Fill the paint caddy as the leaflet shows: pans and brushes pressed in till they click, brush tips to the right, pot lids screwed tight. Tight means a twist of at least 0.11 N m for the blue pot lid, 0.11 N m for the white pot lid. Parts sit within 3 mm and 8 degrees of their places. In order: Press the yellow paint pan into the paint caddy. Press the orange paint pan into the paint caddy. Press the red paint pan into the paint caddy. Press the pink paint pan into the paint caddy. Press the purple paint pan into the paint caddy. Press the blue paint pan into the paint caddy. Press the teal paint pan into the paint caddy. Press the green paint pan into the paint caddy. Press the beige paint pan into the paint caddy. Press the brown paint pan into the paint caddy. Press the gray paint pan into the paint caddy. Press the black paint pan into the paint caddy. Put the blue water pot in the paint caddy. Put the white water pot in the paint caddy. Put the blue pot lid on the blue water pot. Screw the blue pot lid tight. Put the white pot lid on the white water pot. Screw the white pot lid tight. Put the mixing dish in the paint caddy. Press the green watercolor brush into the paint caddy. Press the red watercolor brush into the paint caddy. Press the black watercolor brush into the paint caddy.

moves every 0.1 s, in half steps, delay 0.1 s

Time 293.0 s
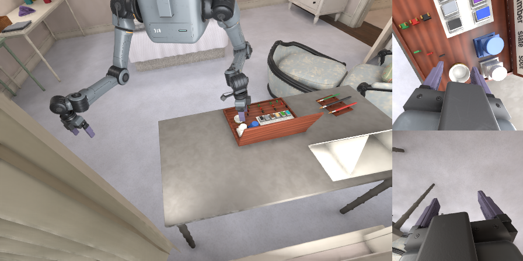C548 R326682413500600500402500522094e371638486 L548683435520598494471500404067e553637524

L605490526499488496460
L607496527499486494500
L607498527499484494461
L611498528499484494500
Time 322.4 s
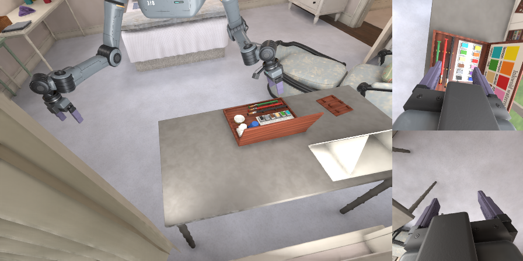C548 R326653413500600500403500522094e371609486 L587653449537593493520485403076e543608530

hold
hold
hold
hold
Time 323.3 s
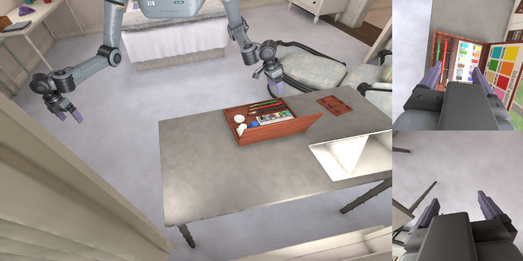C548 R326653413500600500402500522094e371609486 L587653449537593493520485403076e543608530

done
